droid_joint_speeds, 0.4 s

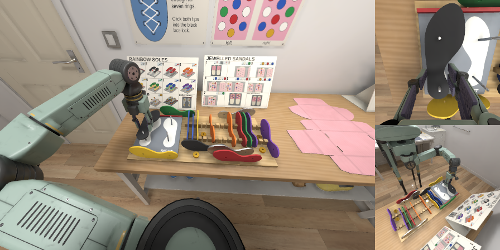R joints -84 103 77 106 74 98 -24, 635 224 88, 1 0 -100, -2 -100 0, 46. Torso joints 585. Base. Head 3 45. Camera 237 4 497, 71 4 -71, 5 -100 0

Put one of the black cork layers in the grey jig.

[0.00, -0.01, 0.02, 0.02, 0.02, -0.02, -0.01, 0.69, 0.000, 0.000, 0.000, 0.000, 0.00, 0.00]
